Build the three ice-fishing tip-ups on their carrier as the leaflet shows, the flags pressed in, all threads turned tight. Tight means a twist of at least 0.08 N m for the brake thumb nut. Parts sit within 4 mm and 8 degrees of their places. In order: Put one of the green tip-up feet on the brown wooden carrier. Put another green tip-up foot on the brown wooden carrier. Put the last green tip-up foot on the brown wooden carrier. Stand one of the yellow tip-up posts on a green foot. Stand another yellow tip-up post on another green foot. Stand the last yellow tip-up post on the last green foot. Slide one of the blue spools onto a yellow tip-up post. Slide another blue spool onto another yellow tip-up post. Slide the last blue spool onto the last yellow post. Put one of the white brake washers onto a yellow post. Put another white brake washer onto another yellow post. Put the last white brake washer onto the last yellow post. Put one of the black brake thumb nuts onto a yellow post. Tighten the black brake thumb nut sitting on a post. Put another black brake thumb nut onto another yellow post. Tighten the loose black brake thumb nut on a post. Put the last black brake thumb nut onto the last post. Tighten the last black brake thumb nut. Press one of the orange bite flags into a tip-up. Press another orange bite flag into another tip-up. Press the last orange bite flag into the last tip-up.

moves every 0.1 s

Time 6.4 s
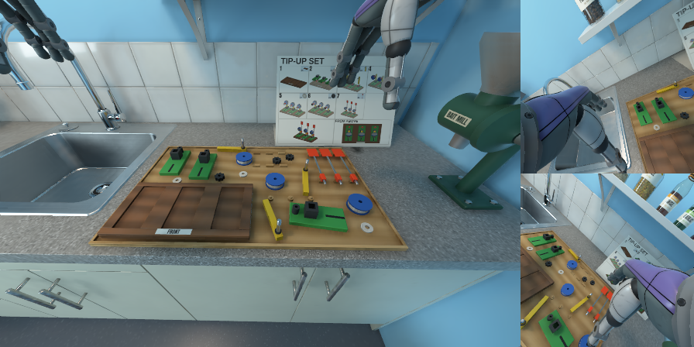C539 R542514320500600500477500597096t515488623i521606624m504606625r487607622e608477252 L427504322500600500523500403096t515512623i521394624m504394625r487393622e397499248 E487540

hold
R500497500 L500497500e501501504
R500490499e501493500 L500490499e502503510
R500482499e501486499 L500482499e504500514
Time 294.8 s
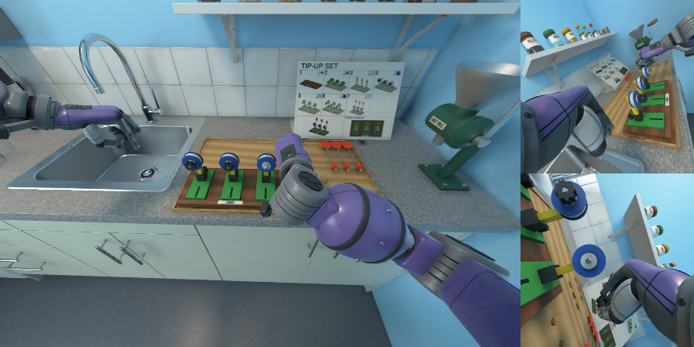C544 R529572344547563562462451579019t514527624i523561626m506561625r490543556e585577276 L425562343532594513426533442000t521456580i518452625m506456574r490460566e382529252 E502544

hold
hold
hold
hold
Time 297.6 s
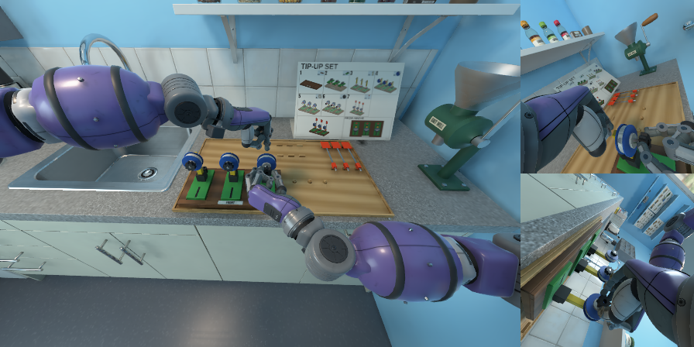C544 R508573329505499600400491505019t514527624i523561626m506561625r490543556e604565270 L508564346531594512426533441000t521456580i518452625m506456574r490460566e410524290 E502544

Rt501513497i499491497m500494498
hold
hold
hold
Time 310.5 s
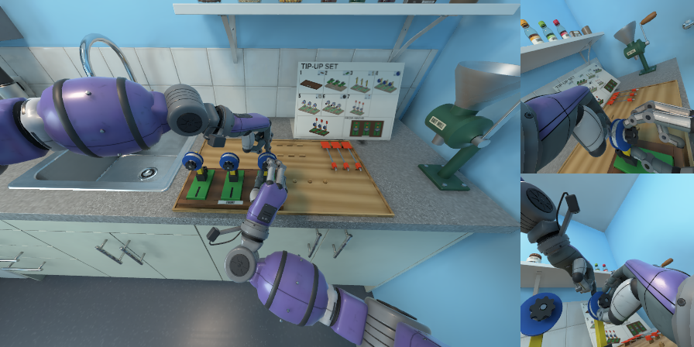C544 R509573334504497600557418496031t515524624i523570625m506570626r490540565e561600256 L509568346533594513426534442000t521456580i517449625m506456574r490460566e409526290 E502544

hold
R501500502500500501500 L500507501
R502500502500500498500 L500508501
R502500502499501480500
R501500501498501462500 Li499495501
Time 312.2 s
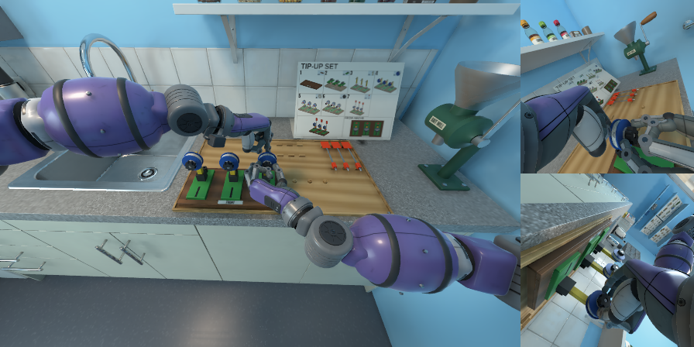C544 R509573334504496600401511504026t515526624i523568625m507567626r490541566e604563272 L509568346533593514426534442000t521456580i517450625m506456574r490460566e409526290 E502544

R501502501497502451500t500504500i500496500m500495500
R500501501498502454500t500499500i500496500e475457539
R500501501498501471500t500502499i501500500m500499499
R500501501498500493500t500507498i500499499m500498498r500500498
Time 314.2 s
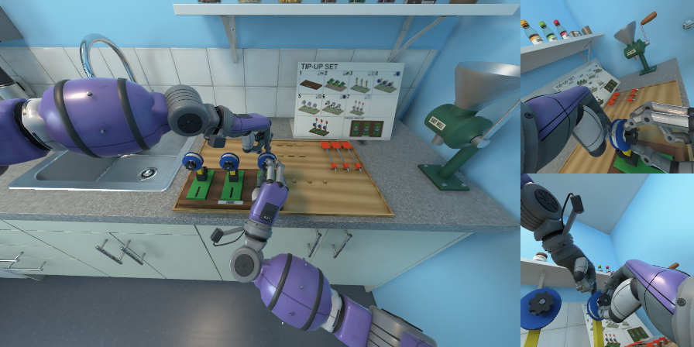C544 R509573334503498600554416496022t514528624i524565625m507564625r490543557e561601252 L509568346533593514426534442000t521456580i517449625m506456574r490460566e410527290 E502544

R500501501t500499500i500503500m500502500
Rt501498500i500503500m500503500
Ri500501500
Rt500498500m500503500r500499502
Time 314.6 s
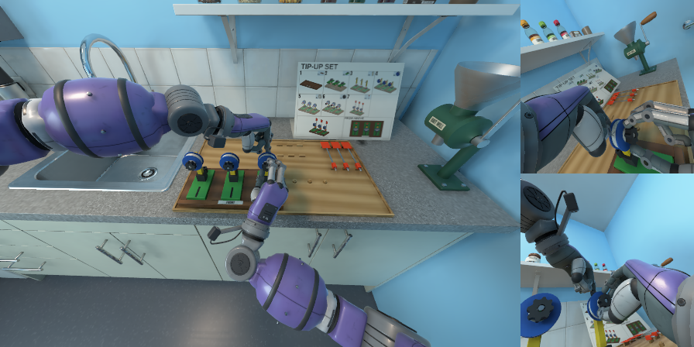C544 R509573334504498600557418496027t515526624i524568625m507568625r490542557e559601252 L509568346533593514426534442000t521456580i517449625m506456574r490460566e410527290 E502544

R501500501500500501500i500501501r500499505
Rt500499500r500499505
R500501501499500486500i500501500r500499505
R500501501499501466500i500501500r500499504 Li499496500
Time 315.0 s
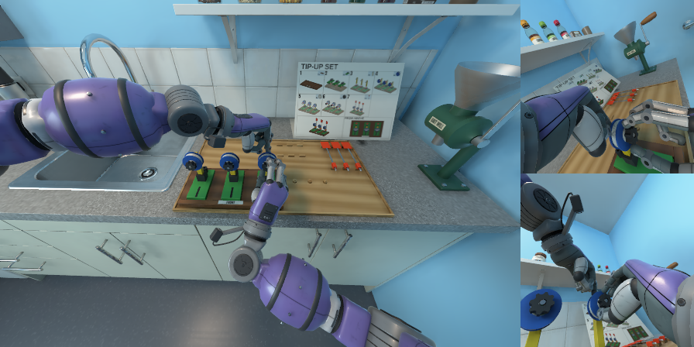C544 R509573334504498600545411497030t515525624i524569625m507569625r490540564e561601252 L509568346533593514426534442000t521456580i517449625m506456574r490460566e410527290 E502544

R501500501499501454500t500499500
R500500501498501452500e548486505
R500500501498501451500r500500501
R500501500498501450500
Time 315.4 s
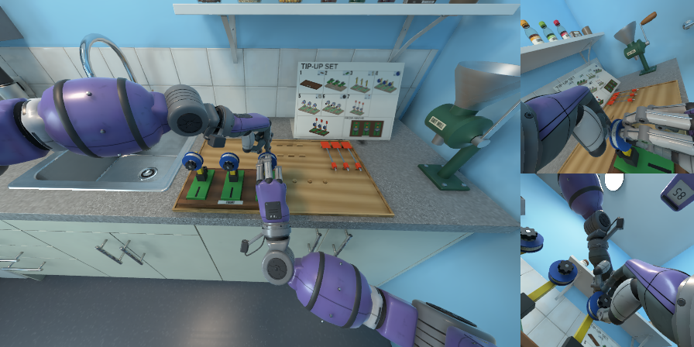C544 R509573334504498600474403499031t515524624i524570626m507569625r490540566e580596254 L509568346533593514426534442000t521456580i517449625m506456574r490460566e409526290 E502544

R501501500498501451500
R501501501498500452500e537476503
R500500501498500452500
R500500501499501453500e528472513
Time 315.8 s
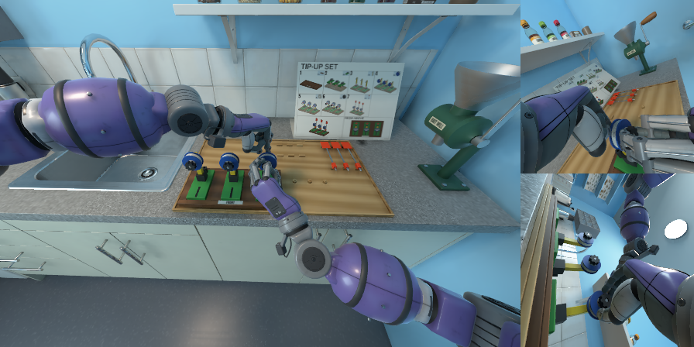C544 R509573334504498600417444502031t515524624i524570626m507569625r490540566e596586255 L509568346533593514426534442000t521456580i517450625m506456574r490460566e409527290 E502544

R500499501499501453500
R500499501498501451500t500501500i500499500m500499500e520455534
R500501501498501450500t500505500i500494500m500495500
R500502501497501450500e502448544
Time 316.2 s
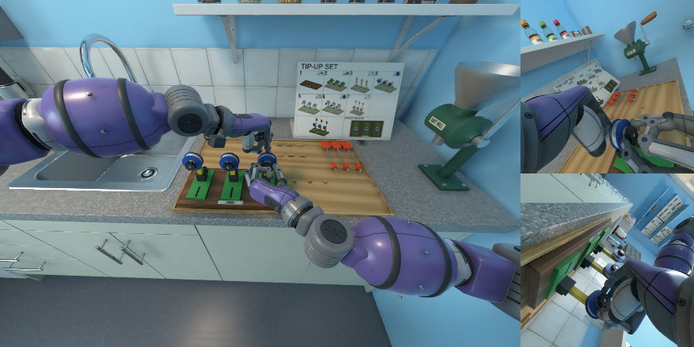C544 R509573334504496600401512504025t515527624i524566626m507566625r490540566e603569267 L509568346533593514426534442000t521456580i517450625m506456574r490460566e409526290 E502544

R500502501497501451500t500505500i500494500m500495500
R500501501497501451500t500501500i500499500m500499500
R500501501498501464500t501505499i499497499m499498499r500500499e480467531
R500500501498501483500t501509497i499496498m499497498r500500497
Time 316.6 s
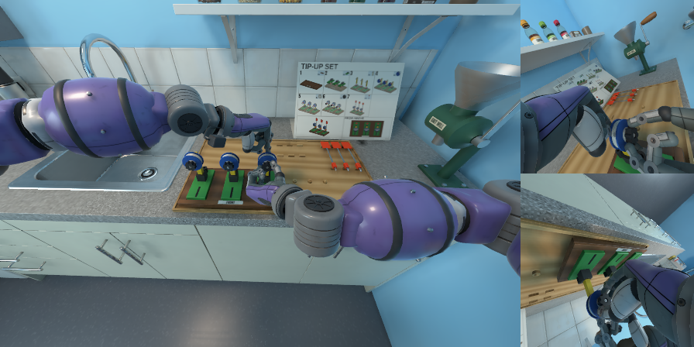C544 R509573334503496600423564505021t515528625i524564626m506564625r490540566e598551284 L509568346533593514426534442000t521456580i517450625m506456574r490460566e410526290 E502544

R500501501499500511500t500508498
R500500501501499537500t500509498i500495499m500496499r500500497
R501500501502499552500r500500497
R500500501502499557500e511556451
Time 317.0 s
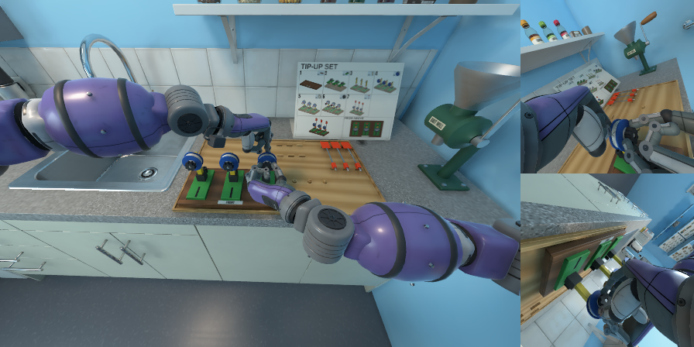C544 R509573334505498600401516505019t514529624i524563625m506563625r490540561e603562274 L509568346533593514426534442000t521456580i517450625m506456574r490460566e409526290 E502544

R500500501503498555500r500500497
R500500500503498551500e486554454
R500501500503498550500r500501497
R500501501503499548500e467544465
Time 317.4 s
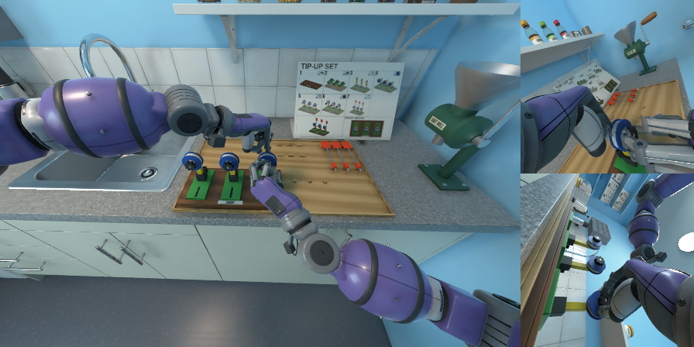C544 R509573334504498600417444502019t514529624i524563625m506563625r490541558e598585255 L509568346533593514426534442000t521456580i517450625m506456574r490460566e409526290 E502544

R500501501502499547500
R500501500502499551500r500501499
R500501500503499554500
R499500501503498555500e454519502
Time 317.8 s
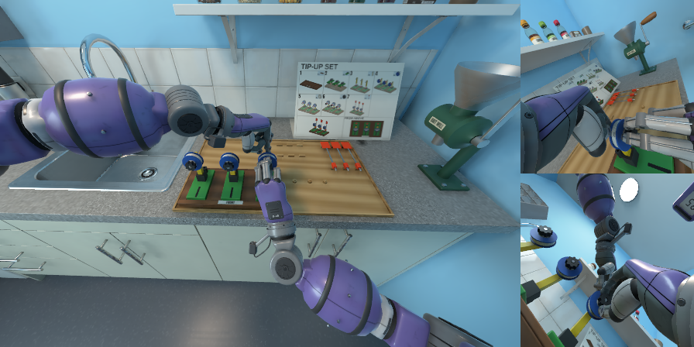C544 R509573334504498600479402499019t514530624i524563626m506563625r490542557e581597249 L509568346533593514426534442000t521456580i517449625m506456574r490460566e409527290 E502544

R499500501502498556500t501506499i499496499m500497499r500501499
R500500500502499556500t501502500i500499500m500499500
R500500500502499553500t501500500i500501500m500501500r500499500
R500500501501500536500t500499500i500501500m500501500r500499501
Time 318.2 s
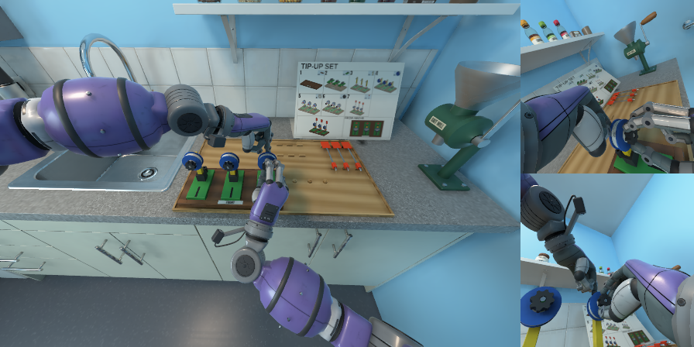C544 R509573334503497600554416496021t514528625i524564626m506564626r490542556e560603248 L509568346533593514426534442000t521456580i517449625m506456574r490460566e410526290 E502544

R500500501500500514500t500499500i500502500m500502500
Rt500498500i500503500m500503500
Rt501496500i500506500m500505500r500500501
Rr500499505
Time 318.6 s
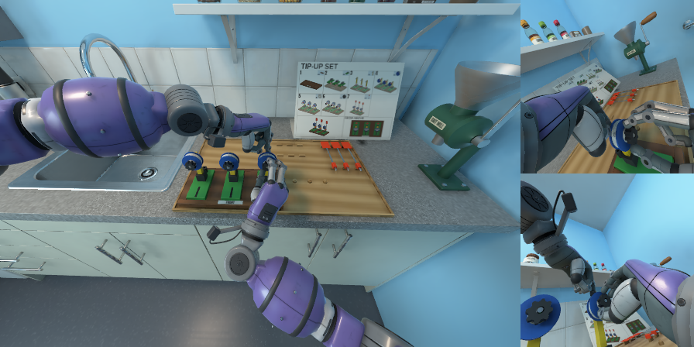C544 R509573334504497600559419496029t514525625i524569626m506569626r490542558e556603248 L509568346533593514426534442000t521456580i517449625m506456574r490460566e409526290 E502544

Ri500502500r500499505
Rr500499506
R500501502i499500500r500499504
R500501503500500496500r500500503
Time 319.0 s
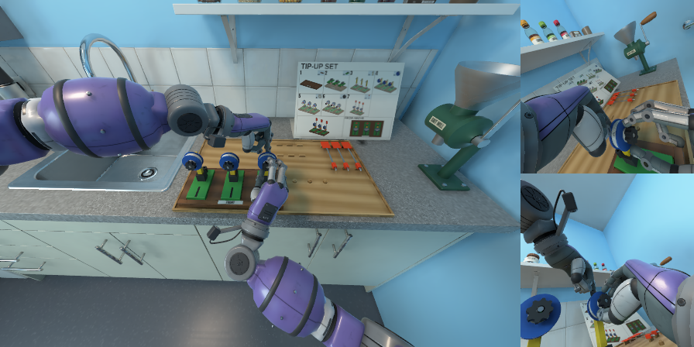C544 R509573334504497600558419496031t514524625i524570626m506570626r490540564e556603248 L509568346533593514426534442000t521456580i517449625m506456574r490460566e409526290 E502544

R500501502499501478500
R500500501498501460500r500500501
R501500501498501452500e548490505
R501500501498501452500
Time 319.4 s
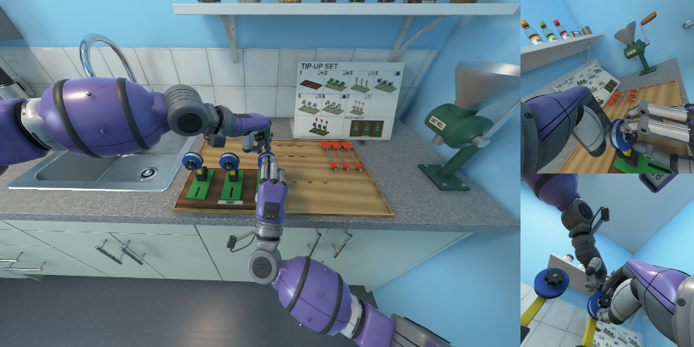C544 R509573335504498600505400498031t514524625i523570626m506570626r490540566e569601249 L509568346533593514426534442000t521456580i517450625m506456574r490460566e409526290 E502544

R500501501498501452500
R500501501498501450500
R501500501498501451500
R501500501498501452500e534480502
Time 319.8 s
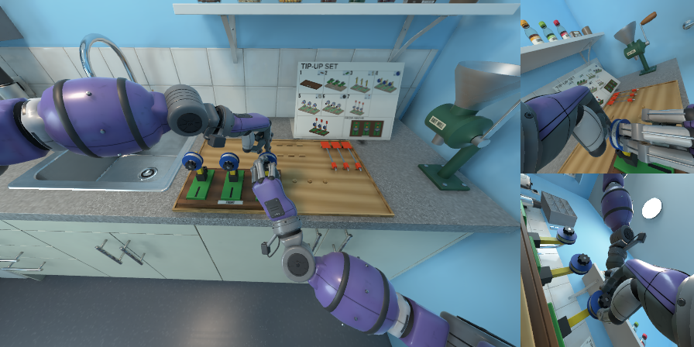C544 R509573335505498600437422502031t514524625i523570626m506570626r490540566e587594249 L509568346533593514426534442000t521456580i517449625m506456574r490460566e409526290 E502544

R500500500498500453500e533475511
R500499500499500454500e531469521
R500500501499501455500
R500500502498501455500t501503500i500497500m500498500e520453540
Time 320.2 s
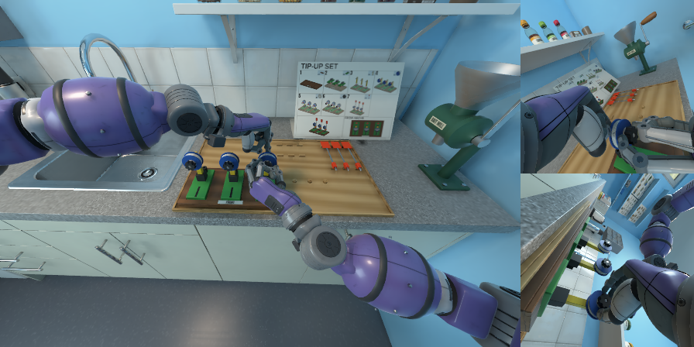C544 R509573335505497600404471503031t514523625i523570626m506570626r490540566e599582257 L509568346533593514426534442000t521456580i517449625m506456574r490460566e409526290 E502544

R500501501497501452500t501506500i500494500m500494500
R501502501497502450500i500494500
R500503501497502451500t500505500i500495500m500495500e490454545
R499501501497501452500t500503499i500498499m500499499
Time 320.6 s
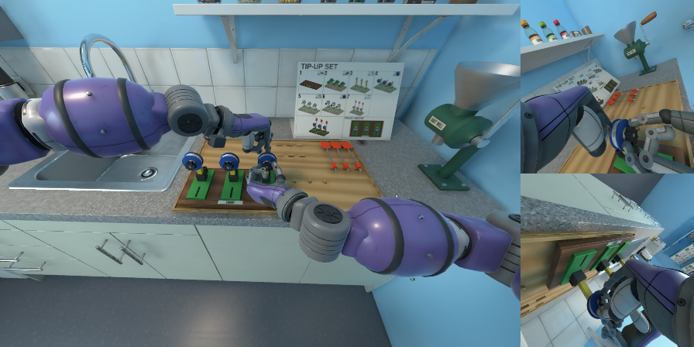C544 R509573335505496600413549506021t516528625i524564626m506564626r490540566e601561276 L509568346533593514426534442000t521456580i517449625m506456574r490460566e409527290 E502544

R500500501498500467500t500508497i500497498m500498498r500500497
R500500501499500489500t500509497
R500500501500500517500i499496499m500497499r500500497
R499500501501499542500m500496499r500500497 Li499495501
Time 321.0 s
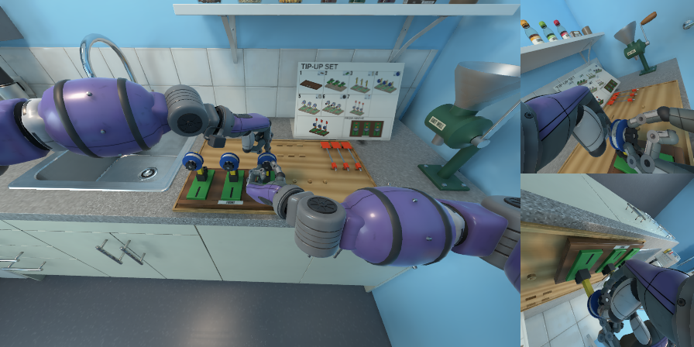C544 R509573335504497600414551505020t516529624i524564625m506564625r490540562e599557280 L509568346533593514426534442000t521456580i517450625m506456574r490460566e409526290 E502544

R500500501502499554500e516546454 L500508500
R500499501502498557500m500497499r500500497
R499499500503498552500i500496499r500501497
R500500500503498548500e480554452
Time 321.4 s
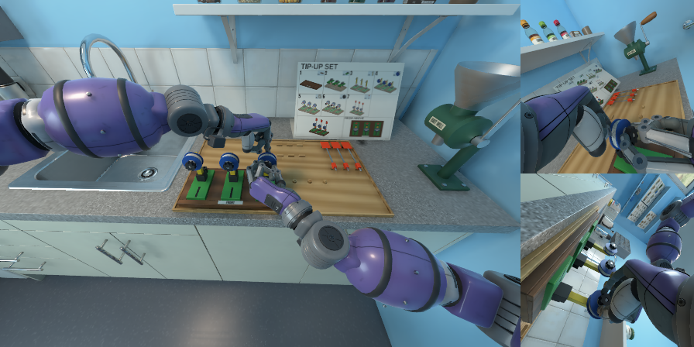C544 R509573335505498600404474504019t516529624i524563625m506563625r490541559e601579260 L509568346533593514426534442000t521456580i517449625m506456574r490460566e409527290 E502544

R500501500503499545500e473545461
R500501500502499544500t499509498r500501498
R500501500502499545500e470525486
R500500501503499548500
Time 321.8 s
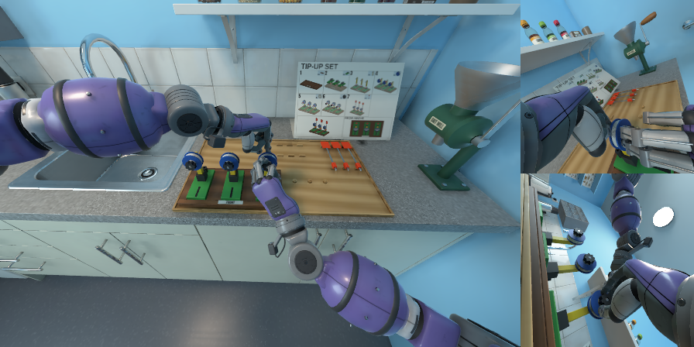C544 R510573335505499600440420502019t515530624i524564625m506565625r490542556e589594248 L509568346533593514426534442000t521456580i517449625m506456574r490460566e409526290 E502544

R499500501503498554500t501507499m500496499r500501499
R499499500503498557500
R500499500503499557500t501506499 Li500497500
R500500500502499557500t500503499i500499499m500498499
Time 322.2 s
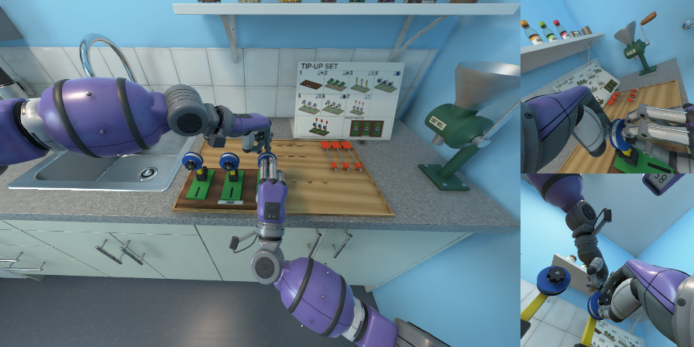C544 R509573335504498600519402497020t515529624i524563625m506564625r490543556e570601248 L509568346533593514426534442000t521456580i517449625m506456574r490460566e409526290 E502544

R500500501502499555500t500500499i500501500m500501500r500499500
R500500501501499537500t500499500i500502500m500502500
R500500500501500514500t500499500i500502500m500502500
Rt500498500i500503500m500503500 Li499497500
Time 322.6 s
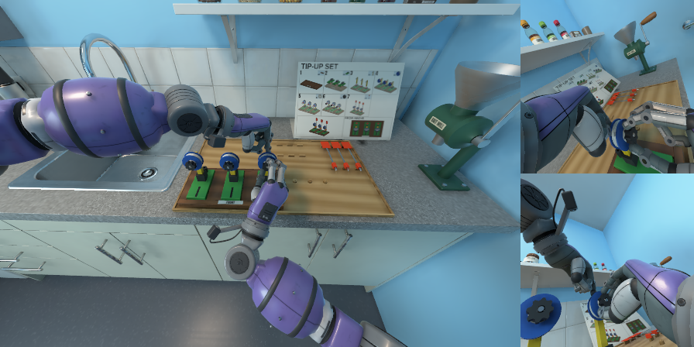C544 R509573334504497600559419495024t514527624i524566625m506567625r490542556e555603247 L509568346533593514426534442000t521456580i517449625m506456574r490460566e409526290 E502544

Rt500497500i500503500m500503500
hold
Ri500502500r500499504
Rt501499500m500501500r500499505
Rr500498506
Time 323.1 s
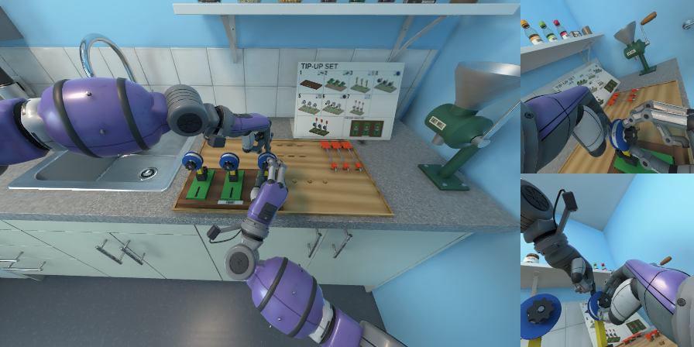C544 R509573334504497600559419496029t514525624i524569625m506569625r490541559e555603247 L509568346533593514426534442000t521456580i517449625m506456574r490460566e409526290 E502544

R500501501499500485500r500499506
R500500501498501465500i499501500e536495505
R501500501498502454500r500501503
R501500501498501450500
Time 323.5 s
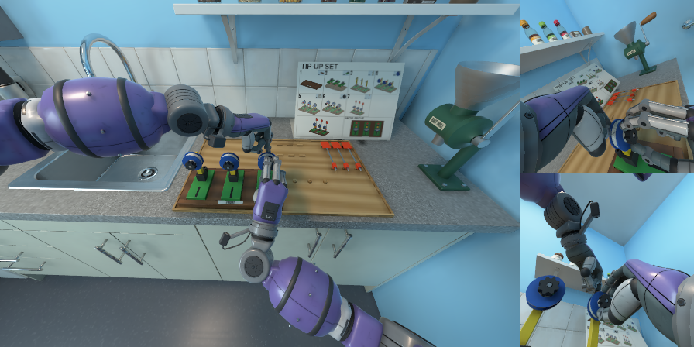C544 R509573335504498600529404497030t515524624i524570625m506570625r490540565e567602248 L509568346533593514426534442000t521456580i517449625m506456574r490460566e409526290 E502544

R501501501498501450500r500500501
R500501501498501451500
R500501501498501452500
R501500501498501451500
